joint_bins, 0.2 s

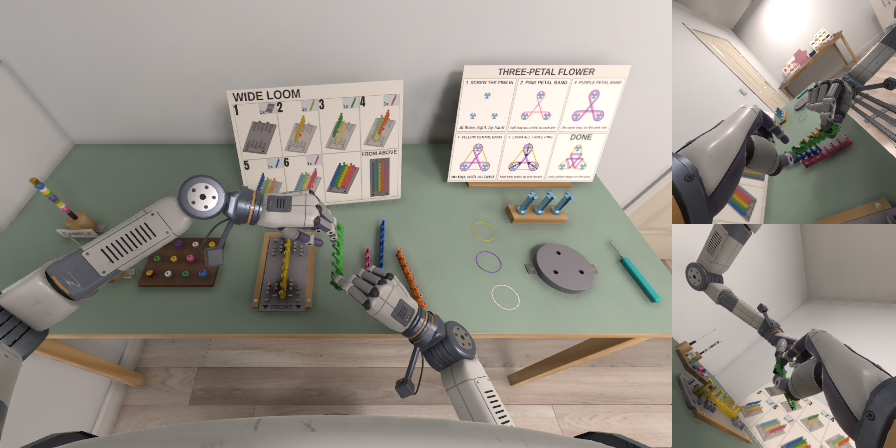R joints -21 11 -13 109 129 -52 -133, 375 -10 122, 62 75 -21, -10 34 94, 6, tips 16 33 124, 15 65 126, 6 43 66, -10 41 59, -20 38 56. L joints 39 44 -53 111 103 -46 -55, 447 21 160, 7 -50 -86, 0 86 -50, 6, tips 15 -32 124, 15 -62 126, 6 -44 74, -10 -40 66, -21 -40 59. Torso joints 710. Base. Head 0 53. Camera 124 0 633, 61 0 -80, 0 -100 0

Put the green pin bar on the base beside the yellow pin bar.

128 128 128 128 128 128 128 0 128 128 128 128 128 128 128 128 128 128 128 128 128 128 128 126 123 128 123 130 127 120 16 128 128 128 128 128 128 128 128 128 128 128 128 128 128 128 128 128 128 128 128 128
